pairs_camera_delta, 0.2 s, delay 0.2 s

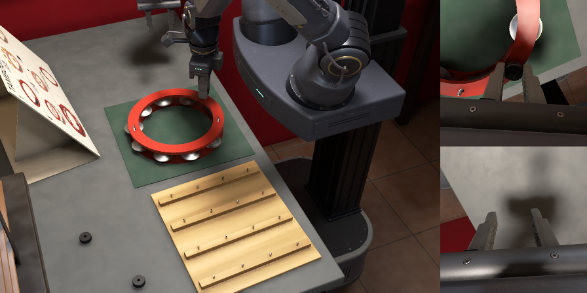R -160 -319 1521, 0 71 70, -99 11 -11, 44. L -40 -143 1425, 0 71 70, 20 -69 70, 22. Camera 1766, 0 -71 -70

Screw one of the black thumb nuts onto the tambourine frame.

R: position x=+0 y=+0 z=+0 | L: position x=+0 y=+3 z=+4 rotation rx=+0.1 ry=-11.1 rz=-10.7 grip=-22
